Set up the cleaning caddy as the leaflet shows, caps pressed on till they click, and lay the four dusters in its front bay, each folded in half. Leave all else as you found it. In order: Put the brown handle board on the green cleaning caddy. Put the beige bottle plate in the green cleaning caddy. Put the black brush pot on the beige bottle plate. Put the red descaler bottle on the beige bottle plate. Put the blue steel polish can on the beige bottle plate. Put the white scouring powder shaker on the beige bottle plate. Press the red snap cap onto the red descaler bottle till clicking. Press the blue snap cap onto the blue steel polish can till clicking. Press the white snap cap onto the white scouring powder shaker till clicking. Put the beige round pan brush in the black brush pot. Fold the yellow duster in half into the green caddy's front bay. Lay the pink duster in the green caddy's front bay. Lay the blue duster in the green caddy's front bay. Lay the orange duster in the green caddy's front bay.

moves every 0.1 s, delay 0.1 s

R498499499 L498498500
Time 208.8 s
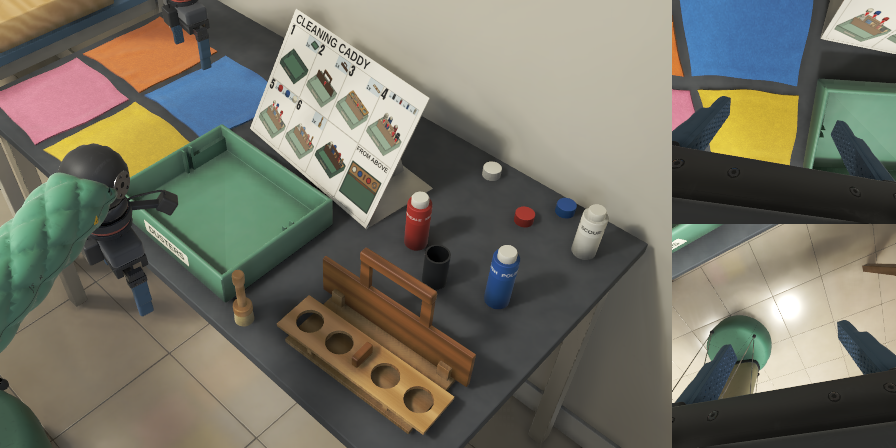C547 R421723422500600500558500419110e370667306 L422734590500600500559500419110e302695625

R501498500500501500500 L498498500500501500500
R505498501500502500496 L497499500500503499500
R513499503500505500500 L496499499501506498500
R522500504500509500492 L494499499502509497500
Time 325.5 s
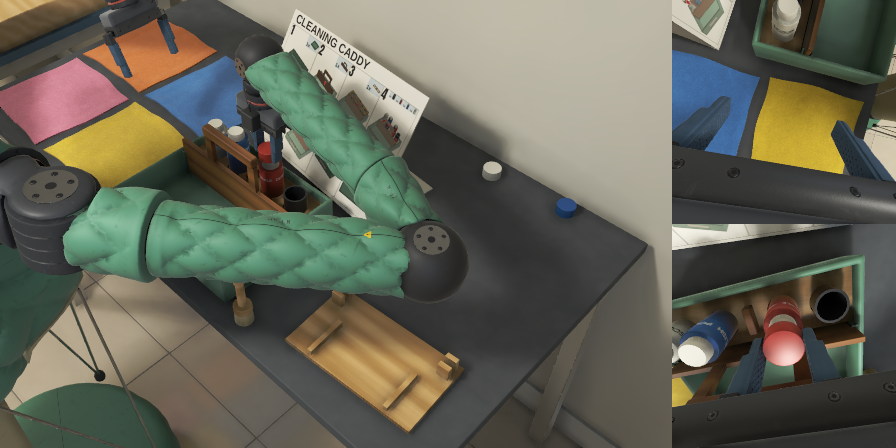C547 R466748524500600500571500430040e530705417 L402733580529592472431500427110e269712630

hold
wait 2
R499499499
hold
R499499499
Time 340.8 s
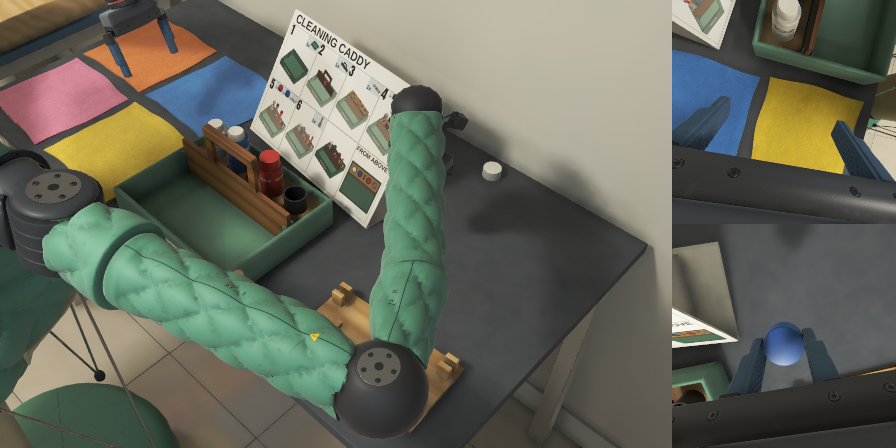C547 R534746494513598513571500429040e510701362 L402733580529592472431500427110e269713630

R448489511
R450490516
R452492522
R453493525
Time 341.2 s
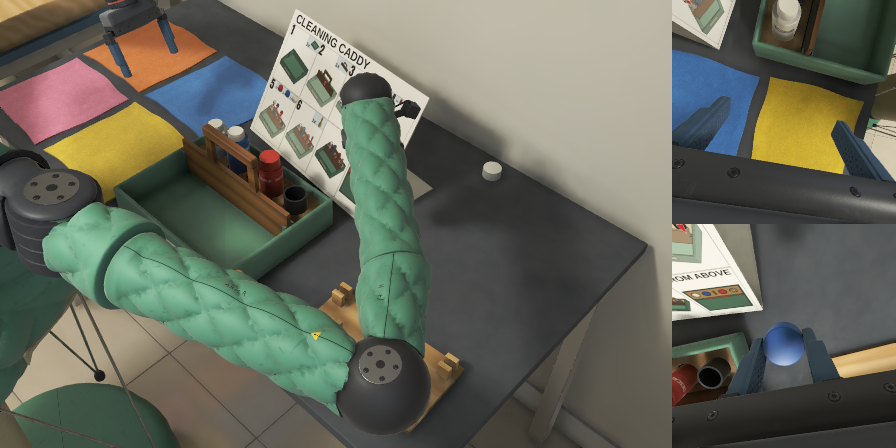C547 R514742499513598512571500429040e513701368 L402733580529592472431500427110e269713630

R454494528
R455494528
R454494529
R454494529e520502553 Le504502500
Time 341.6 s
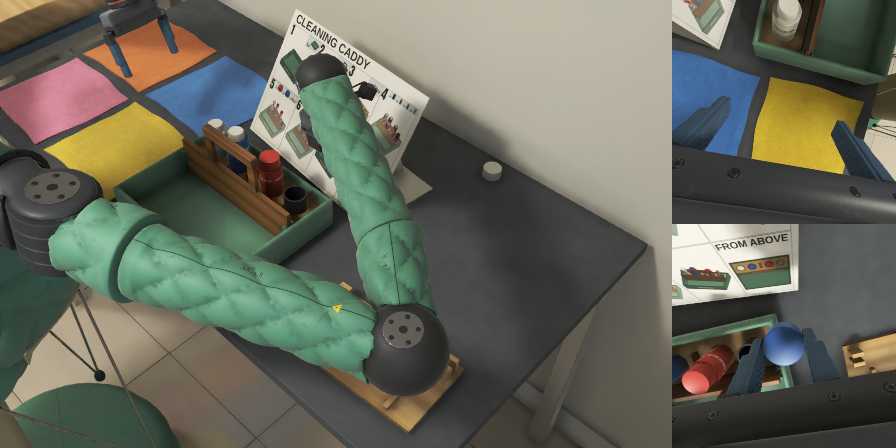C547 R498741509513598512571500429040e520702380 L402733580529592472431500427110e269713630

R456495528
R455496529
R455498529
R456497529e512502564
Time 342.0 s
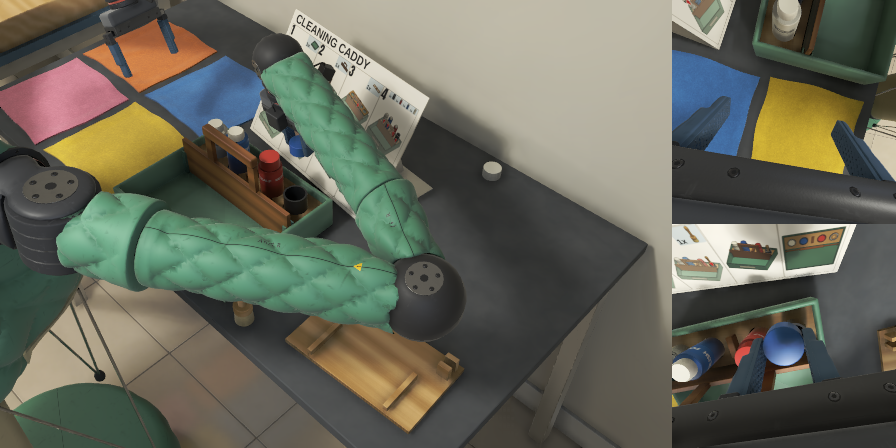C547 R480739521513598512571500429040e527703402 L402733580529592472431500427110e269713630

R455497530e510499566
R455498530e507501568 Le503500500
R456498529e503504567
R458500527e499505565
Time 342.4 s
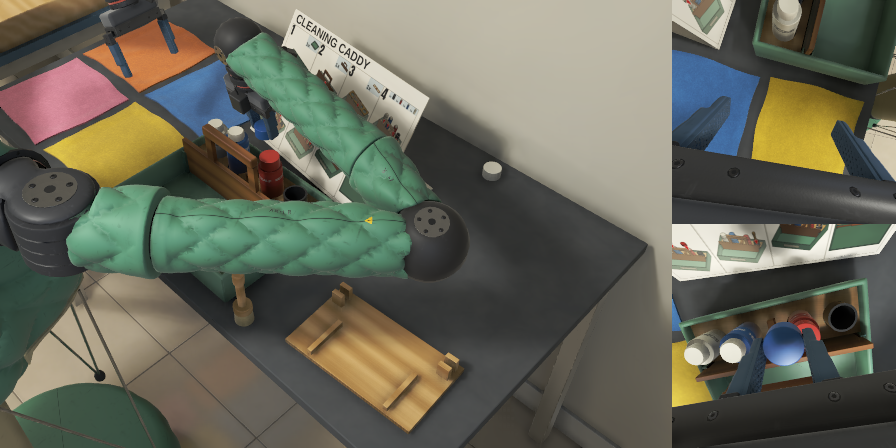C547 R462739533513598512571500429040e531703428 L402733580529592472431500427110e269713630

R468506521e497506550
R477511515
R489512506
R496509501
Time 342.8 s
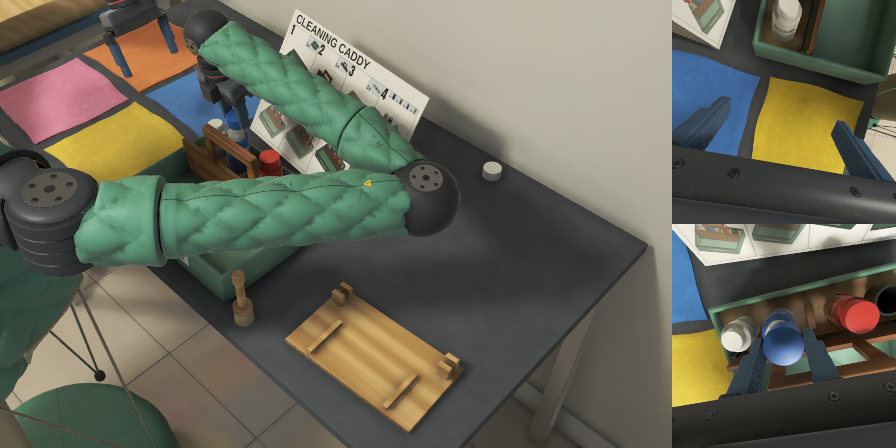C547 R448742543512598512571500429040e530706449 L402733581529592472431500427110e269713630

R499505499
hold
hold
hold
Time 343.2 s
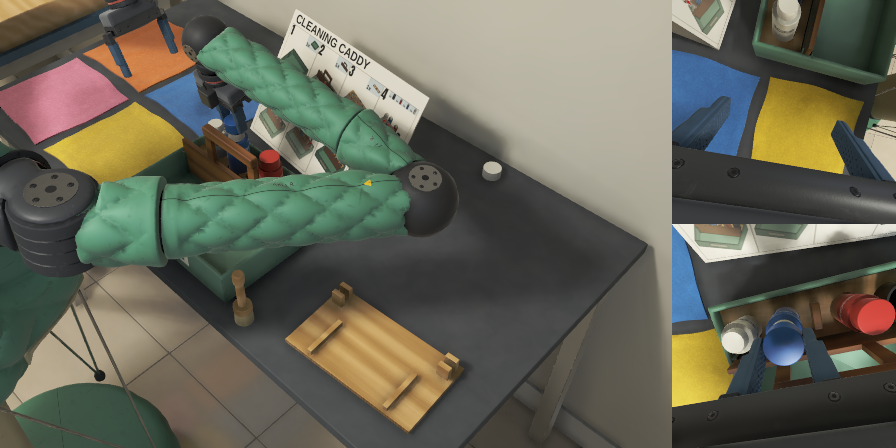C547 R448745543512598512571500429040e530707449 L402733580529592472431500427110e269713630

hold
R499499499
hold
R499500499
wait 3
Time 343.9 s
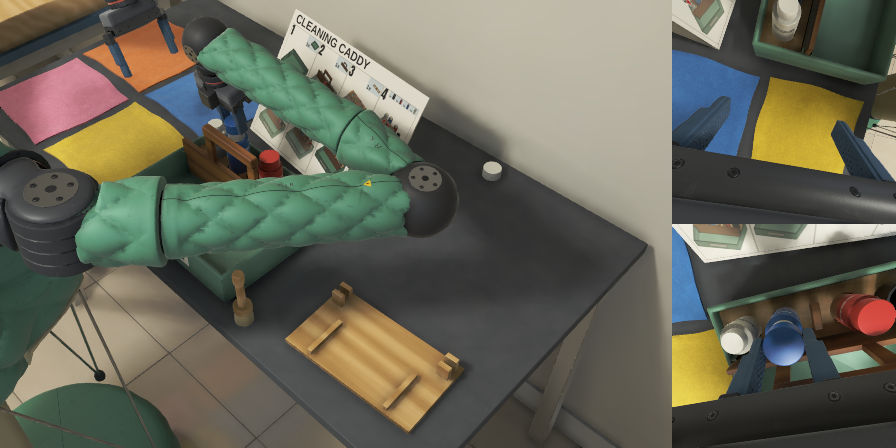C547 R448745543512598512571500429040e530707449 L402733580529592472431500427110e269713630

R499499501
R499501501
R499502501
R499503500
R498503500
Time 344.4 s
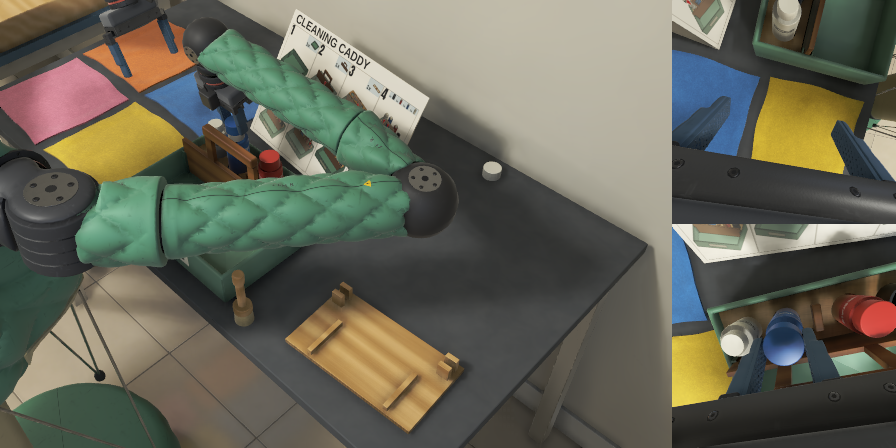C547 R448746544512598512571500429040e530707449 L402733580529592472431500427110e269713630

R498504499
R499504499
R499505499
R499505500
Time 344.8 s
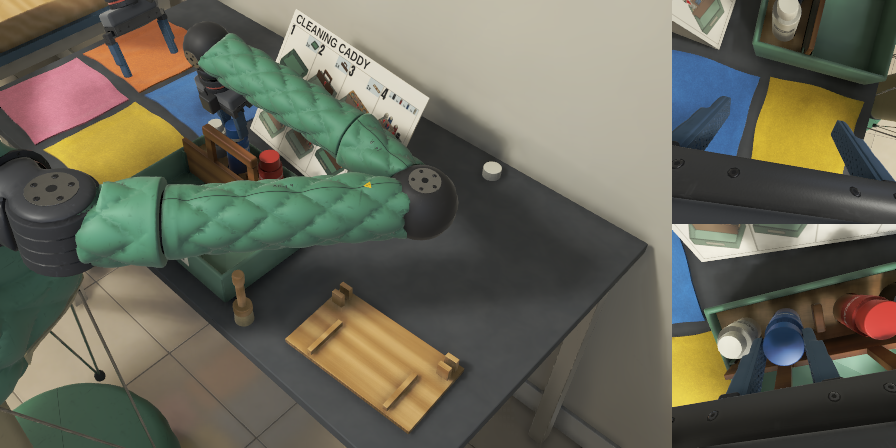C547 R448748543512598512571500429040e530708449 L402733580529592472431500427110e269713630

R499505500
R499504500
R499504499
R499505499
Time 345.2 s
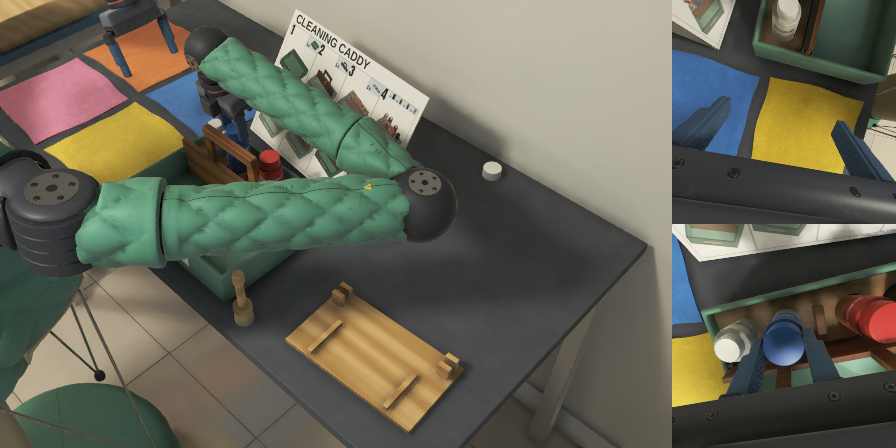C547 R448750543512598513571500429040e530710449 L402733580529592472431500427110e269713630

R499507500
R499507500
R499509500
hold
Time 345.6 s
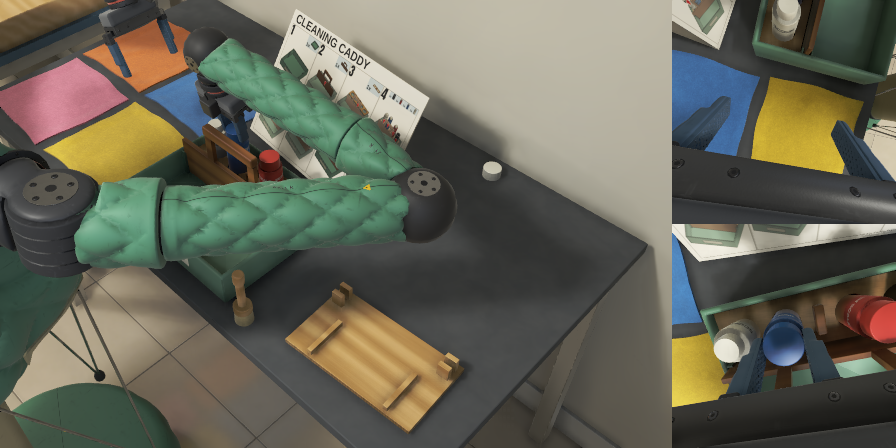C547 R448751543513598513571500429040e530710449 L402733580529592472431500427110e269713630

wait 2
R499504499
R499501499
R499499500
R499496500
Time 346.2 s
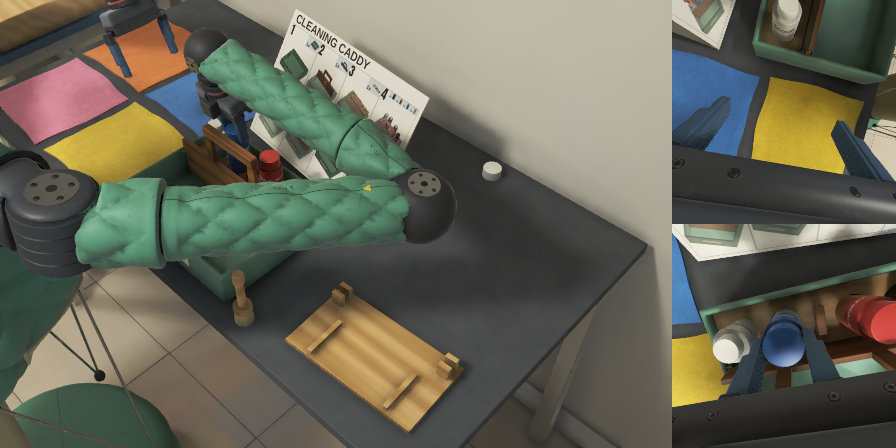C547 R448751543512598513571500429040e530710449 L402733581529592472431500427110e269713630

R499494499
R499492499
R498494499
hold
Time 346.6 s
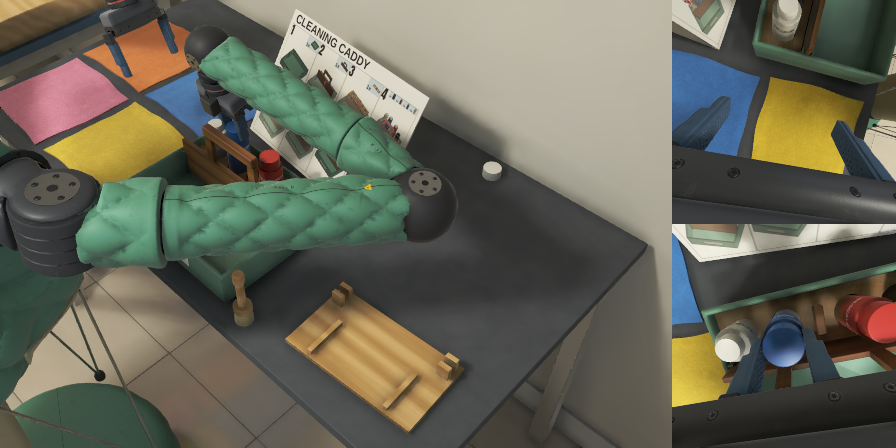C547 R448749544512598512571500429040e530709449 L402733580529592472431500427110e269713630

hold
hold
R499500499
R499501499
R499502499
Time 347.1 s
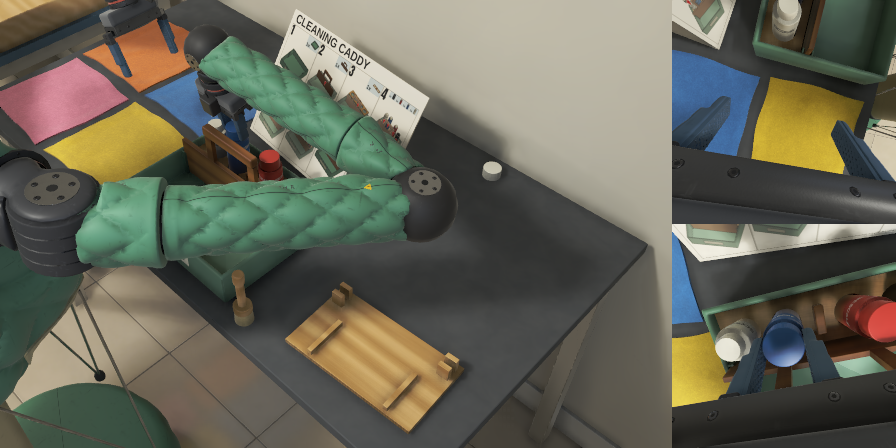C547 R448750543512598512571500429040e530710449 L402733580529592472431500427110e269713630

R499502500500500500511
hold
hold
hold
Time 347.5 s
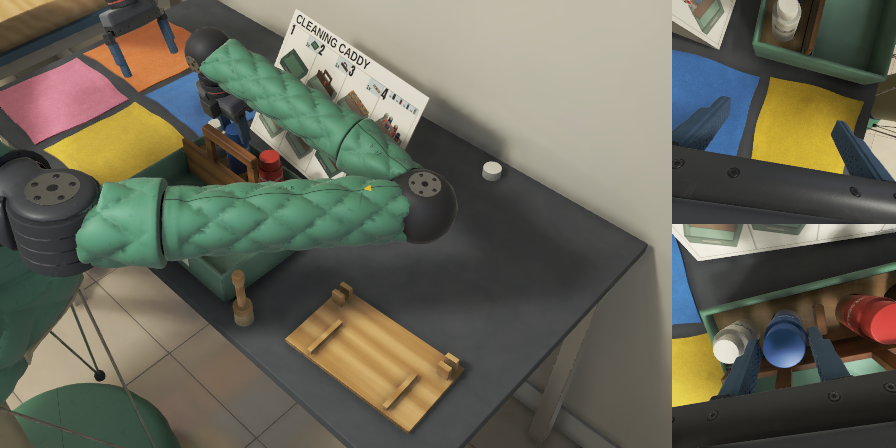C547 R448751544512599512571500429051e530710449 L402733580529592472431500427110e269713630

hold
R498495499
R498489499e499494504
R499483499
R499480500
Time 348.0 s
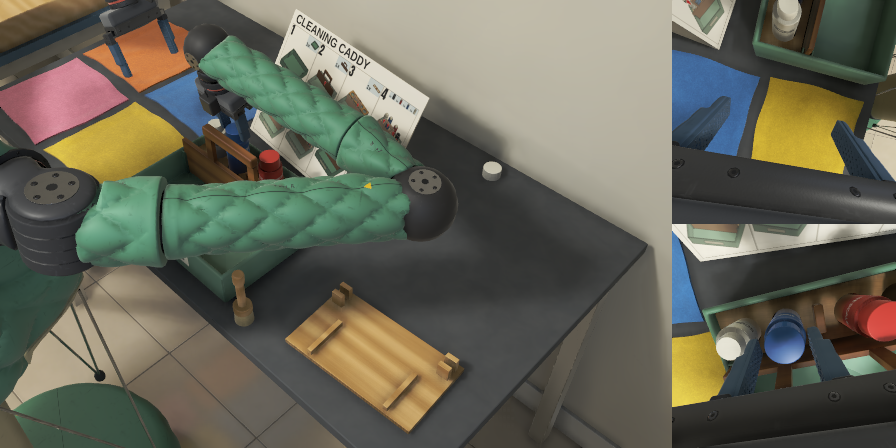C547 R448747543512598512571500429051e530708449 L402733580529592472431500427110e269712630

R499482499
R499485500
R499491500
R499496500
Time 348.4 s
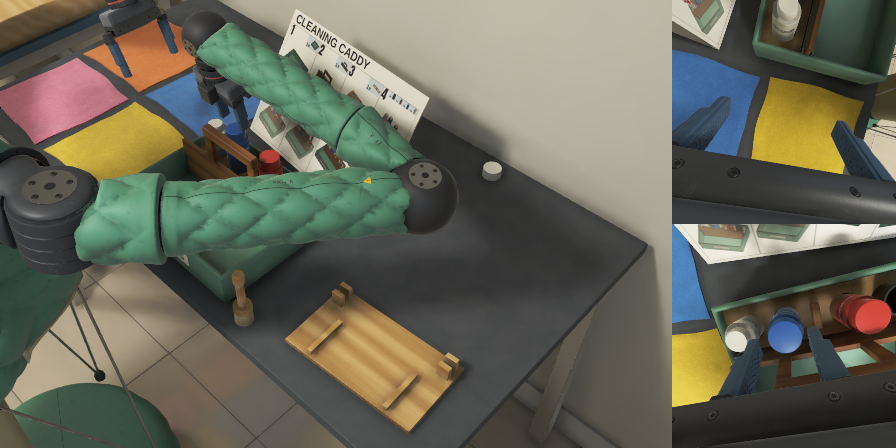C547 R448742543512598512571500429051e530706450 L402733580529592472431500427110e269712630

hold
hold
R502499497
R507499494
R514498488
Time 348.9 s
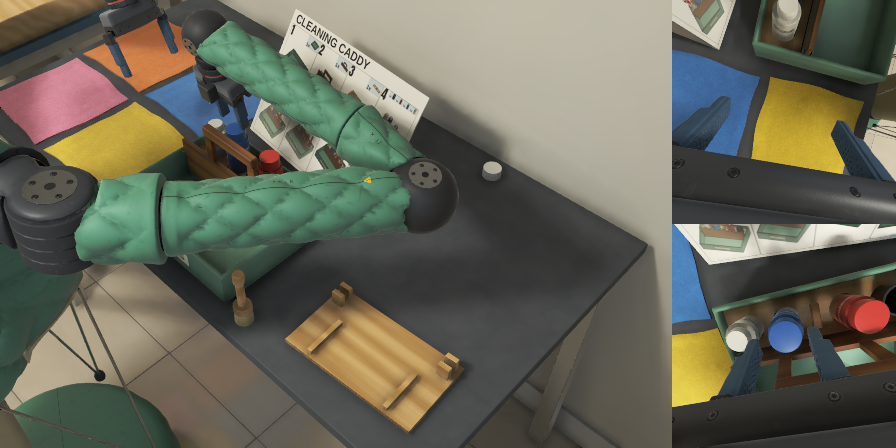C547 R449742543512599512571500429051e530705449 L402733580529592472431500427110e269712630

R521498483
R530498477
R537499472499500501503
R541498469
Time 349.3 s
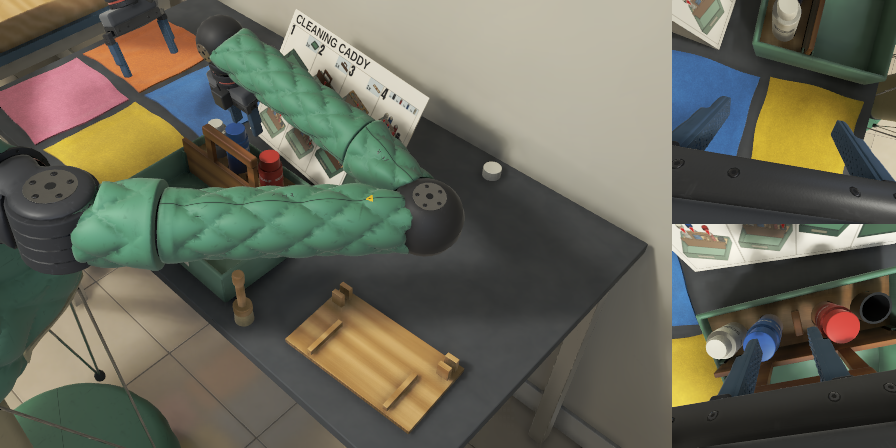C547 R457742537512599512571500429051e531706436 L402733580529592472431500427110e269712630

R541498470
R541498470499500500500
R541499470
R541498470499500500500
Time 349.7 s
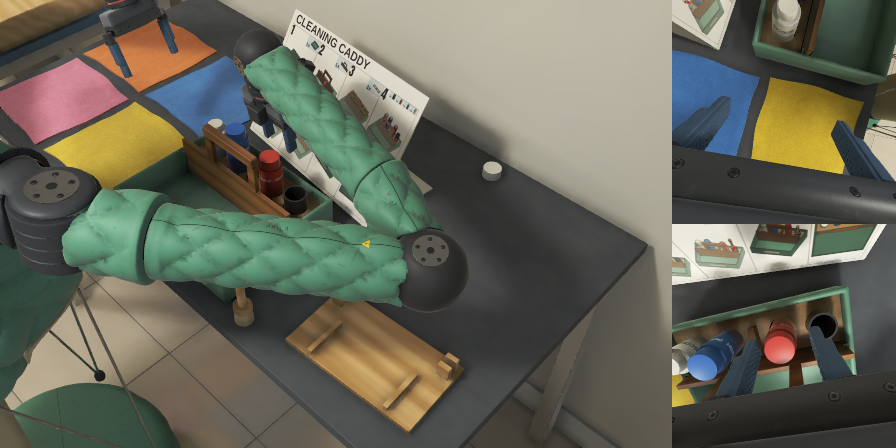C547 R477742523511599511571500429054e527705403 L402733580529592472431500427110e269712630

R540498470499500501503
R542498469
R541498469499500500500
R541498470499500500500
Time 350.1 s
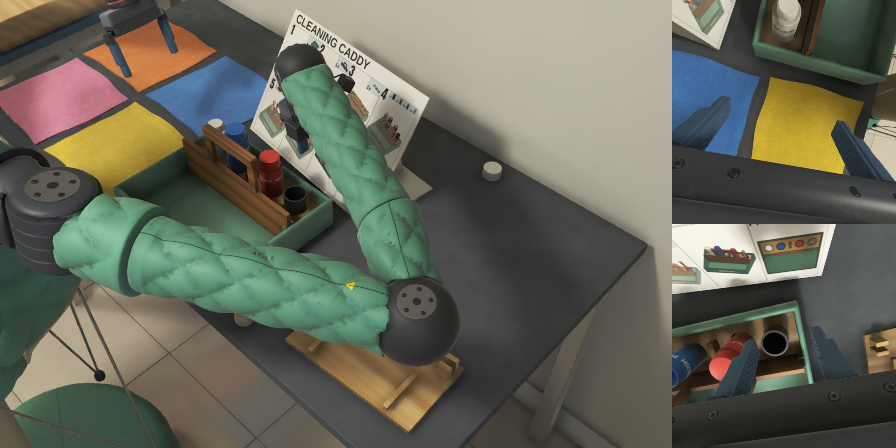C547 R494742511509599510571501430057e520702382 L402733580529592472431500427110e269712630

R540498470
R542498470499500500500
R542499472499500500503e487498474
R544500478499500501500e492501484
